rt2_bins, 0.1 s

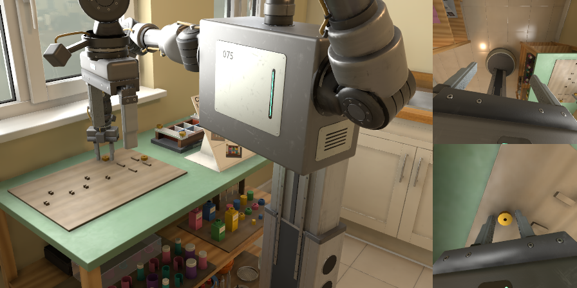R 148 -770 23, -1 0 -100, -80 60 0, 42. L 456 34 452, 0 0 -100, 0 -100 0, 110. Base. Camera 716 634 693, -58 -72 -38, -79 62 2

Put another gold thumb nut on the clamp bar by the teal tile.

0 128 128 128 128 128 128 243 128 128 128 128 128 128 0 128 128 128
